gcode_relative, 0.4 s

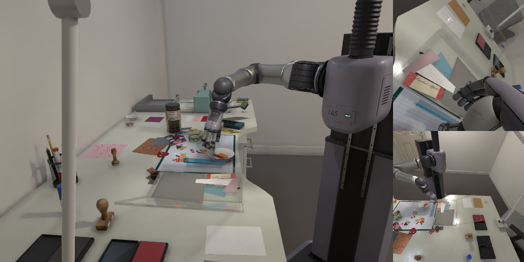R 351 -317 109, -10 -17 -98, 88 43 -17, 39, tips 12 13 104, 18 65 105, 3 65 105, -11 66 102. Camera 950 381 487, -56 -76 -34, -79 61 -4

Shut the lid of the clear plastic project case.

G91 G1 X51.1 Y78.2 Z12.5 A-11.9 B-0.3 C10.5 S39.2
